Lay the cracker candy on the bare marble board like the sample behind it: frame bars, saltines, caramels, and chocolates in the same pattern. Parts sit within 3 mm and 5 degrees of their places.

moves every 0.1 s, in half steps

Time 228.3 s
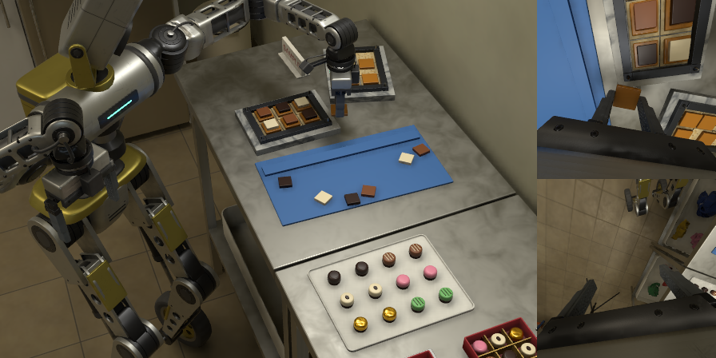C544 R410756497500600500560500580110e345732489 L532816644500600499502501600040e481768696

L534500600500498500500
L532500599
L532500599502498499500
L531500600
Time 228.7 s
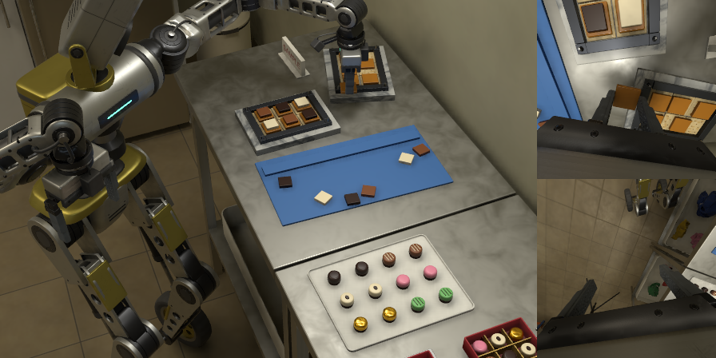C544 R410756497500600500560500580110e345732489 L539816667500600499500501600040e476765700

L534500600502498499500
L534500600502496499500
L532500599
L532500599
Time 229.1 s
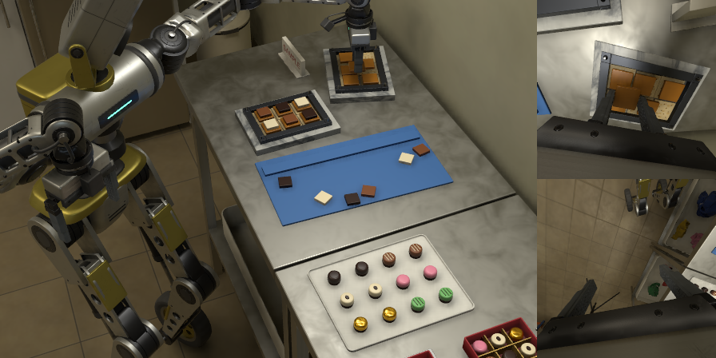C544 R410756497500600500560500580110e345732489 L547816689500600499498501600040e475765701

L534502598500498500500
L529508583
L521520561
L513526536
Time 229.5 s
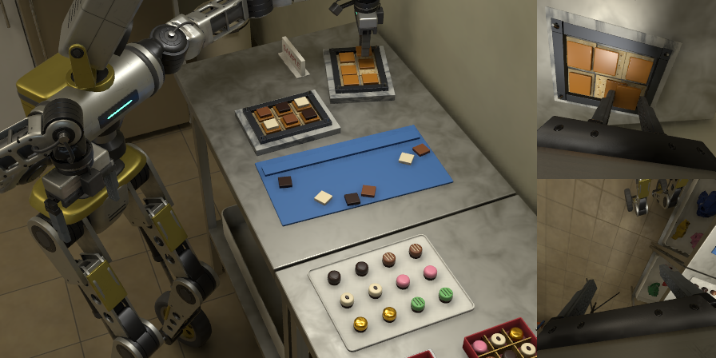C544 R410756497500600500560500580110e345732489 L552818707500600499497501600040e482768695

L506524513
L501520502
L500514497
L500508500
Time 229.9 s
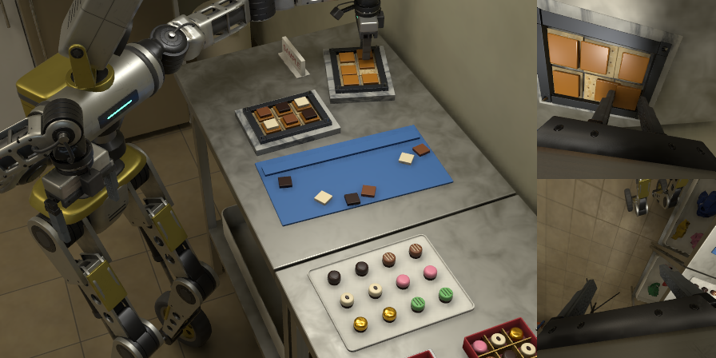C544 R410756497500600500560500580110e345732489 L553823709500600500497500600040e483769694

L500506500
L502508499
hold
hold
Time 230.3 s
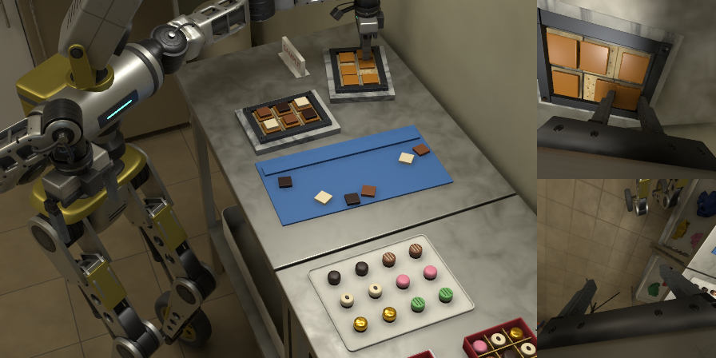C544 R410756497500600500560500580110e345732489 L553823709500600499497501600040e483769694

hold
L500500500506500500500
L500496503511500501500
L499494508516500500500
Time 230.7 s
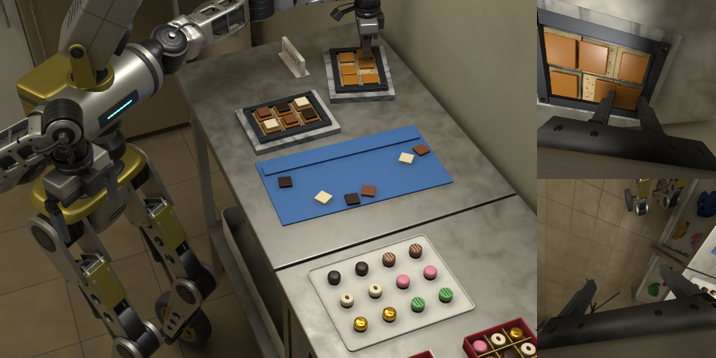C544 R410756497500600500560500580110e345732489 L553823709500600502497498600040e482769695

L499496511518500500500
L499500508
L501506502
L500506497501500502500
